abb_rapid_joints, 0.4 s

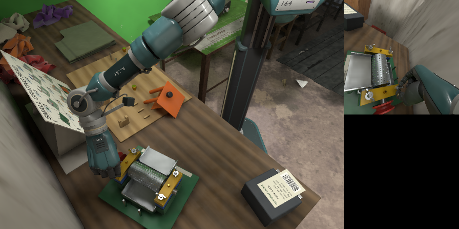R joints 94 33 132 58 101 67 64, 501 -587 924, 0 0 -100, 96 27 0, 4, tips 15 34 124, 16 61 125, 6 44 74, -10 40 66, -21 39 60. Torso joints 788. Base. Camera 837 -440 1556, -64 4 -77, 8 100 -2
MoveAbsJ [93.8,32.8,132.1,57.9,100.7,66.6,63.7], vmax, fine, tool0;
g_MoveTo 3.8;
Set_thumb [14.8,33.5,124.1];
Set_index [15.7,61.0,125.5];
Set_middle [6.4,43.5,74.4];
Set_ring [-9.8,40.0,66.2];
Set_little [-21.4,39.0,60.0];
Set_torso [788.2];
Set_base [0.0,0.0,0.0];

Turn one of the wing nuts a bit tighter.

MoveAbsJ [96.5,27.4,130.6,68.6,109.6,57.4,69.5], vmax, fine, tool0;
g_MoveTo 3.9;
Set_thumb [14.9,33.4,124.1];
Set_middle [6.3,43.6,74.7];
Set_ring [-10.2,40.2,65.7];
Set_little [-21.0,39.1,60.3];
